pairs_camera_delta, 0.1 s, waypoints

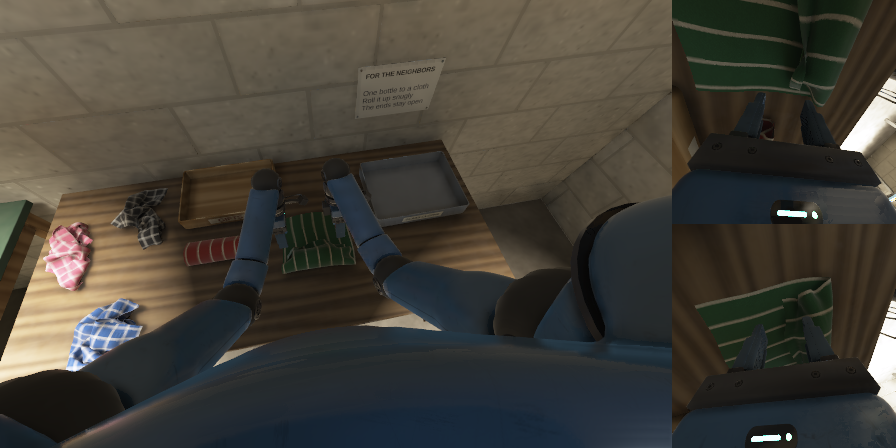R 9 11 878, 5 68 73, 18 71 -68, 51. L -173 44 860, 5 68 73, 18 71 -68, 51. Base. Camera 865, 0 -48 -88

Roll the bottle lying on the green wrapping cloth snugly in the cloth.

R: position x=-7 y=+0 z=-9 rotation rx=+4.0 ry=-0.4 rz=+0.2 grip=+11 | L: position x=-19 y=-2 z=-10 rotation rx=+4.0 ry=-0.4 rz=+0.2 grip=+11 | base forward=+0 left=+0 turn_left=+0.0
